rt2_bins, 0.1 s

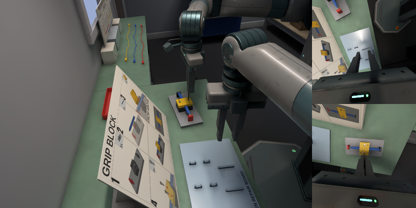R 552 102 106, 0 0 -100, 34 -94 0, 3. L 428 362 142, 0 0 -100, -99 -15 0, 30. Base. Camera 498 778 597, 22 -74 -64, -97 -21 -9

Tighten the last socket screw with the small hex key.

0 129 128 128 128 128 146 254 128 128 128 128 128 128 195 128 128 128
